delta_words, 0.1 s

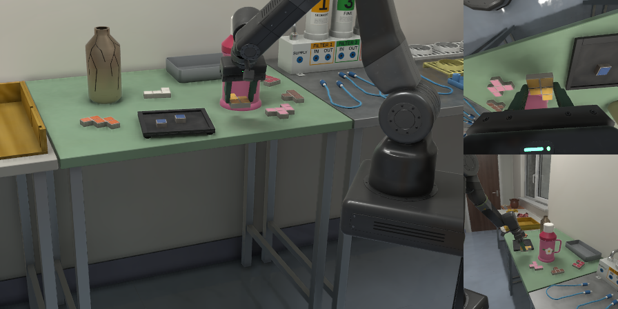R 34 604 1758, -7 92 38, -98 1 -20, 51. Base. Camera 680, 1 40 92, 100 -2 0

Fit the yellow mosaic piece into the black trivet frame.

R left 48 near 13 tipaway 0 close 13 B500500500
